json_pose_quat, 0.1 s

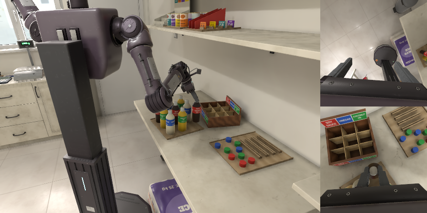R 346 -466 185, 9 -47 -88, -98 -20 0, 21. L 433 298 507, 0 0 -100, 0 -100 0, 110. Base. Camera -745 -555 647, 87 25 -42, 26 -97 -4
{"right": {"position": [0.346, -0.466, 0.185], "rotation": [0.157, 0.750, -0.613, 0.192], "gripper": 0.021}, "left": {"position": [0.433, 0.298, 0.507], "rotation": [0.000, 1.000, 0.000, -0.001], "gripper": 0.110}, "base": [0.000, 0.000, 0.000]}

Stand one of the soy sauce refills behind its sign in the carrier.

{"right": {"position": [0.378, -0.488, 0.215], "rotation": [0.151, 0.765, -0.594, 0.199], "gripper": 0.000}, "left": {"position": [0.433, 0.299, 0.506], "rotation": [0.000, 1.000, -0.001, 0.000]}}
